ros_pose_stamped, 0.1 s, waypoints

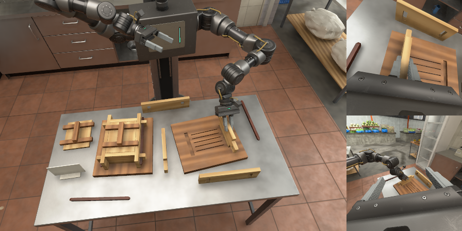R 411 -44 1264, 58 78 -24, 81 -52 28, 110. L 665 214 901, 67 -2 -74, 5 -100 7, 18. Base. Camera 1225 -148 1849, -59 9 -80, 19 98 -3
right_pose: {position: {x: 0.4110, y: -0.0444, z: 1.2645}, orientation: {x: -0.644, y: -0.452, z: -0.586, w: 0.193}}
right_gripper: {position: 0.1100}
left_pose: {position: {x: 0.6647, y: 0.2144, z: 0.9013}, orientation: {x: 0.932, y: 0.035, z: 0.360, w: 0.024}}
left_gripper: {position: 0.0176}
base: {forward: 0.0000, left: 0.0000, turn_left: 0.000}

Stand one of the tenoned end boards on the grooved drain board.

right_pose: {position: {x: 0.4107, y: -0.0441, z: 1.2644}, orientation: {x: -0.644, y: -0.452, z: -0.586, w: 0.193}}
left_pose: {position: {x: 0.6663, y: 0.2135, z: 0.8984}, orientation: {x: 0.930, y: 0.030, z: 0.365, w: 0.012}}
left_gripper: {position: 0.0005}
base: {forward: -0.0002, left: 0.0000, turn_left: 0.001}
